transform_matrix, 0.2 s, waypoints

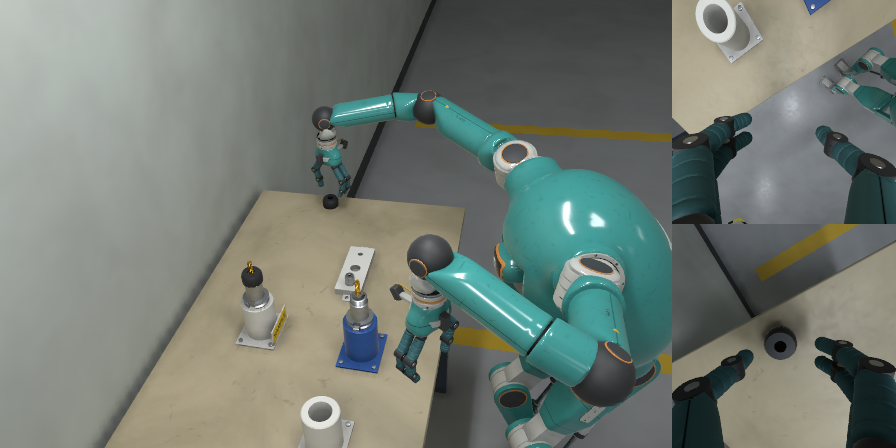R 544 -549 70, -1 -1 -100, -73 68 0, 68, tips 0 -43 146, 12 42 147, -12 42 146. L 406 345 272, 0 0 -100, -80 -60 0, 70, tips 0 44 146, 12 -43 147, -12 -43 147. Base. Camera 553 1118 1163, -1 -80 -60, -100 6 -7
right matrix: -0.681 -0.732 -0.010 0.544 -0.732 0.681 -0.008 -0.549 0.013 0.002 -1.000 0.070; gripper: 0.068; thumb: 0.000 -0.043 0.146; index: 0.012 0.042 0.147; middle: -0.012 0.042 0.146
left matrix: 0.598 -0.802 0.001 0.406 -0.802 -0.598 0.003 0.345 -0.002 -0.003 -1.000 0.272; gripper: 0.070; thumb: 0.000 0.044 0.146; index: 0.012 -0.043 0.147; middle: -0.012 -0.043 0.147
base: 0.000 0.000 0.000

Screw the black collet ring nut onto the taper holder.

right matrix: -0.680 -0.733 -0.005 0.546 -0.733 0.680 -0.012 -0.552 0.013 -0.004 -1.000 0.058; middle: -0.012 0.043 0.147
left matrix: 0.598 -0.802 0.001 0.406 -0.802 -0.598 0.003 0.346 -0.002 -0.003 -1.000 0.272; gripper: 0.071; thumb: 0.000 0.044 0.145; index: 0.012 -0.044 0.146
